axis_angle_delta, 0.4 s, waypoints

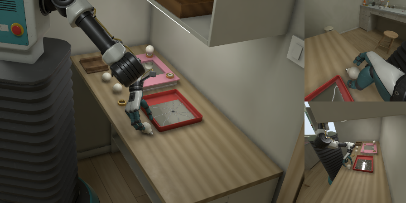R 18 -493 47, -13 -53 -84, -93 35 -8, 60, tips 15 10 124, 24 84 125, 6 84 125, -10 40 66, -21 39 59. Base. Camera -1297 -668 1033, 83 10 -55, 15 -99 6

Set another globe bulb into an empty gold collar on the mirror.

position: 0.0 0.1 -2.1; rotation: -0.79 0.13 0.60 0.2; gripper: 6.0; thumb: 0.0 0.0 0.0; index: 0.0 0.0 0.0; middle: 0.0 0.0 0.0; ring: 0.0 0.0 0.0; little: 0.0 -0.1 -0.1
base: 0.0 0.0 0.0
